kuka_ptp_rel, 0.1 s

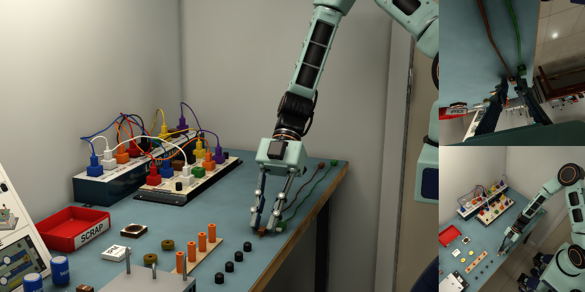R joints 35 51 33 128 52 24 29, 388 166 24, 0 70 -71, -100 1 1, 23. Torso joints 378. Base. Camera 20 1166 479, 41 -87 -27, -91 -42 -1

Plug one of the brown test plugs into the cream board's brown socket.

PTP_REL {A1 -0.11, A2 0.02, A3 -0.10, A4 -0.16, A5 -0.05, A6 0.11, A7 0.10}
